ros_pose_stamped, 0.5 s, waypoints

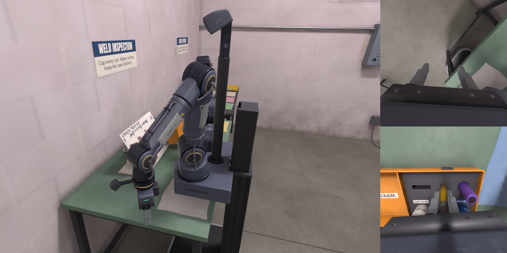R 121 -421 98, 0 0 -100, -8 100 0, 15. L 139 498 238, 0 0 -100, 52 -85 0, 66. Base. Camera -132 993 804, 22 -89 -40, -97 -25 2
right_pose: {position: {x: 0.1213, y: -0.4214, z: 0.0985}, orientation: {x: 0.041, y: -0.999, z: 0.000, w: 0.002}}
right_gripper: {position: 0.0149}
left_pose: {position: {x: 0.1393, y: 0.4980, z: 0.2384}, orientation: {x: 0.963, y: 0.271, z: -0.001, w: 0.000}}
left_gripper: {position: 0.0657}
base: {forward: 0.0000, left: 0.0000, turn_left: 0.000}

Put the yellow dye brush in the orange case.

right_pose: {position: {x: 0.1220, y: -0.4211, z: 0.0852}, orientation: {x: 0.041, y: -0.999, z: 0.000, w: 0.002}}
right_gripper: {position: 0.0127}
left_pose: {position: {x: 0.1395, y: 0.4978, z: 0.2385}, orientation: {x: 0.963, y: 0.271, z: -0.001, w: 0.001}}
left_gripper: {position: 0.0662}
base: {forward: -0.0002, left: -0.0001, turn_left: 0.000}
